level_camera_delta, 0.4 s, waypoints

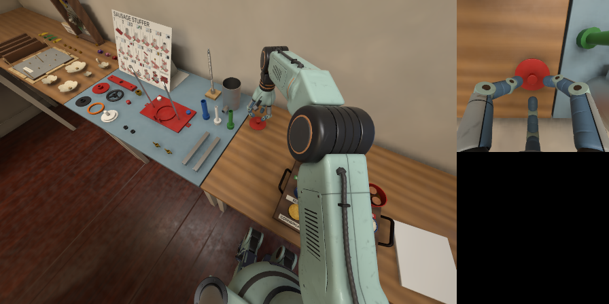R 145 539 496, -1 100 -2, -50 1 86, 40, tips 0 -28 147, 24 14 147, -24 14 146. Base. Camera 613, 0 88 48, 100 0 0

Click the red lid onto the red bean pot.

R503548503501500499501t500500500i500500499m500500499 B500500500
